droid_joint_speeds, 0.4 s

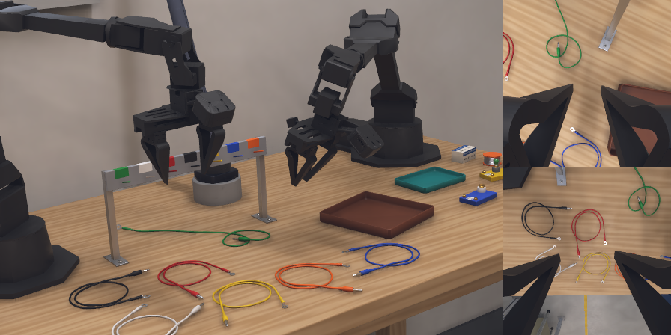R joints 37 -5 104 3 84 39, 309 -269 1033, -6 1 -100, 3 100 1, 66. L joints 57 44 47 21 94 73, 292 -18 960, -33 -13 -93, -27 96 -4, 34. Camera 1346 -925 1400, -76 58 -29, 62 79 -6

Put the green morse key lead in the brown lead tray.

[-0.15, -0.10, 0.09, 0.00, 0.00, -0.13, 0.00, 0.11, 0.43, -0.20, 0.42, -0.25, 0.26, 0.48]
